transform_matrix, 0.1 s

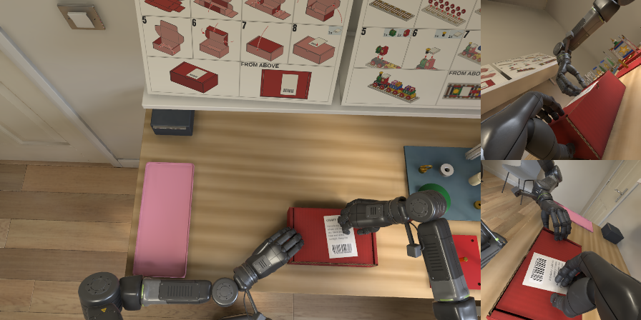R 549 -171 91, -15 1 -99, -6 100 2, 19, tips 15 30 125, 21 64 125, 4 64 125, -13 64 122, -28 66 109. L 473 -16 60, 61 -44 -65, -47 46 -75, 50, tips 15 -14 125, 21 -79 125, 4 -79 125, -13 -80 122, -27 -82 110. Base. Camera 309 81 1163, 32 8 -94, 23 -97 -1
right matrix: -0.986 -0.061 -0.152 0.549 -0.064 0.998 0.011 -0.171 0.151 0.020 -0.988 0.091; gripper: 0.019; thumb: 0.015 0.030 0.125; index: 0.021 0.064 0.125; middle: 0.004 0.064 0.125; ring: -0.013 0.064 0.122; little: -0.028 0.066 0.109
left matrix: -0.637 -0.467 0.613 0.473 -0.767 0.463 -0.444 -0.016 -0.077 -0.753 -0.653 0.060; gripper: 0.050; thumb: 0.015 -0.014 0.125; index: 0.021 -0.079 0.125; middle: 0.004 -0.079 0.125; ring: -0.013 -0.080 0.122; little: -0.027 -0.082 0.110
base: 0.000 0.000 0.000

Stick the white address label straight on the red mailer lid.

right matrix: -0.984 -0.078 -0.163 0.552 -0.080 0.997 0.006 -0.177 0.162 0.019 -0.987 0.116; gripper: 0.030; thumb: 0.015 0.024 0.125; index: 0.021 0.069 0.125; middle: 0.004 0.080 0.127; ring: -0.013 0.073 0.122; little: -0.028 0.071 0.109
left matrix: -0.624 -0.477 0.619 0.474 -0.778 0.455 -0.433 -0.008 -0.076 -0.752 -0.655 0.076; gripper: 0.047; index: 0.022 -0.076 0.125; middle: 0.004 -0.076 0.125
base: 0.000 0.000 0.001
